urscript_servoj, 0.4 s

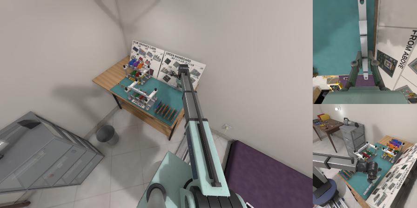R joints -32 86 181 181 0 -86 -58, 747 433 56, 0 0 -100, 100 0 0, 13. Torso joints 647. Base. Camera 15 210 826, 47 32 -82, 56 -83 0
servoj([-0.5565, 1.5064, 0.181, 0.181, -0.0002, -1.5054, -1.0119])
rq_move(220)
set_torso([0.647])
set_base([0.000, 0.000, 0.0000])

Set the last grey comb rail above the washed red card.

servoj([-0.6562, 1.5915, 0.171, 0.170, -0.0005, -1.5916, -0.9126])
rq_move(254)
